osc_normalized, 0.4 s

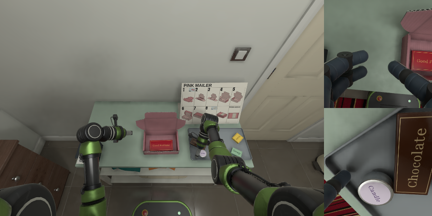R 471 -228 20, -14 -1 -99, 89 -44 -12, 105, tips 0 -45 145, 12 79 137, -12 77 139. L 486 213 235, 44 1 -90, 2 -100 0, 26, tips 0 22 145, 12 -21 146, -12 -21 147. Base. Head 0 54. Camera 121 11 985, 57 -1 -82, 0 -100 1

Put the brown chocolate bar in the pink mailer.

[0.054, -0.004, 0.009, 0.004, -0.028, -0.003, -0.40, 0.000, -0.010, 0.001, 0.000, -0.081, -0.040, 0.000, -0.073, -0.035, 0.020, -0.015, 0.033, 0.004, 0.006, 0.000, 0.60, 0.000, 0.000, 0.000, 0.000, 0.000, 0.000, 0.000, 0.000, 0.000, 0.002, -0.001, 0.000, 0.000, 0.000]
